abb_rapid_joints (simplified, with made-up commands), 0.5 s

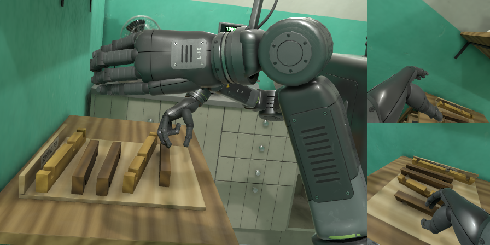R joints 3 66 4 126 -105 68 -139, 383 -282 89, -10 44 -89, 99 3 -10, 33, tips 15 23 125, 24 70 125, 6 72 126, -10 40 66, -21 39 60. L joints 42 39 11 116 -112 79 -109, 497 261 351, 34 -88 -33, -94 -34 -5, 96, tips 15 12 123, 21 -106 124, 4 -106 125, -13 -107 122, -28 -104 102. Torso joints 291. Base. Camera 489 832 406, -10 -97 -22, -99 8 11
T_ROB_R: MoveAbsJ [3.1,66.3,4.3,125.8,-104.7,67.9,-139.2], v10, fine, tool0;
T_ROB_R: g_MoveTo 33.5;
T_ROB_R: Set_thumb [15.1,22.6,124.6];
T_ROB_R: Set_index [23.6,70.4,125.1];
T_ROB_R: Set_middle [6.0,71.6,125.7];
T_ROB_R: Set_ring [-9.7,39.8,65.7];
T_ROB_R: Set_little [-20.7,38.9,59.6];
T_ROB_L: MoveAbsJ [41.5,38.9,11.1,116.0,-111.5,79.0,-109.3], v10, fine, tool0;
T_ROB_L: g_MoveTo 96.0;
T_ROB_L: Set_thumb [15.0,12.0,123.1];
T_ROB_L: Set_index [21.1,-105.6,124.2];
T_ROB_L: Set_middle [3.9,-106.2,125.3];
T_ROB_L: Set_ring [-12.6,-106.9,121.5];
T_ROB_L: Set_little [-28.2,-104.4,102.2];
Set_torso [291.3];
Set_base [0.0,0.0,0.0];

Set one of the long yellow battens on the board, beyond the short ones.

T_ROB_R: MoveAbsJ [21.5,59.7,-11.2,116.4,-118.6,68.4,-133.6], v200, fine, tool0;
T_ROB_R: g_MoveTo 33.7;
T_ROB_R: Set_thumb [15.2,22.6,124.6];
T_ROB_R: Set_index [23.9,71.1,125.5];
T_ROB_R: Set_middle [6.0,71.0,124.9];
T_ROB_R: Set_ring [-9.8,40.0,66.3];
T_ROB_R: Set_little [-21.1,39.1,59.5];
Set_base [-0.1,-0.1,0.0];
